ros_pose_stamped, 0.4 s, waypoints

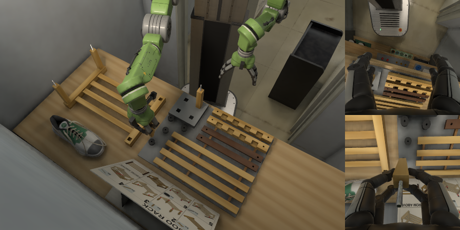R 584 -150 176, -1 0 -100, 28 96 0, 18, tips 18 -18 146, 18 16 145, -18 5 142, -18 -6 142. L 221 154 139, 0 0 -100, 0 100 0, 126, tips 18 74 147, 18 -74 147, -18 -74 147, -18 74 147. Base. Camera 953 109 1024, -46 -18 -87, -29 96 -4
right_pose: {position: {x: 0.5842, y: -0.1504, z: 0.1759}, orientation: {x: -0.140, y: -0.990, z: 0.001, w: 0.007}}
right_gripper: {position: 0.0181}
right_thumb: {thumb_x: 0.0184, thumb_y: -0.0178, thumb_z: 0.1457}
right_index: {index_x: 0.0184, index_y: 0.0163, index_z: 0.1452}
right_middle: {middle_x: -0.0184, middle_y: 0.0052, middle_z: 0.1415}
right_ring: {ring_x: -0.0184, ring_y: -0.0060, ring_z: 0.1421}
left_pose: {position: {x: 0.2206, y: 0.1545, z: 0.1390}, orientation: {x: 0.002, y: 1.000, z: 0.002, w: 0.002}}
left_gripper: {position: 0.1261}
left_thumb: {thumb_x: 0.0184, thumb_y: 0.0740, thumb_z: 0.1466}
left_index: {index_x: 0.0184, index_y: -0.0741, index_z: 0.1465}
left_middle: {middle_x: -0.0184, middle_y: -0.0741, middle_z: 0.1465}
left_ring: {ring_x: -0.0184, ring_y: 0.0741, ring_z: 0.1465}
base: {forward: 0.0000, left: 0.0000, turn_left: 0.000}

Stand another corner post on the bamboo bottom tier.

right_pose: {position: {x: 0.6292, y: -0.2047, z: 0.1698}, orientation: {x: -0.147, y: -0.989, z: -0.003, w: 0.000}}
right_gripper: {position: 0.0039}
right_thumb: {thumb_x: 0.0184, thumb_y: -0.0021, thumb_z: 0.1391}
right_index: {index_x: 0.0184, index_y: -0.0059, index_z: 0.1356}
right_middle: {middle_x: -0.0184, middle_y: -0.0060, middle_z: 0.1359}
right_ring: {ring_x: -0.0184, ring_y: 0.0054, ring_z: 0.1363}
left_pose: {position: {x: 0.2206, y: 0.1546, z: 0.1388}, orientation: {x: 0.002, y: 1.000, z: 0.000, w: 0.002}}
base: {forward: -0.0002, left: 0.0000, turn_left: 0.000}
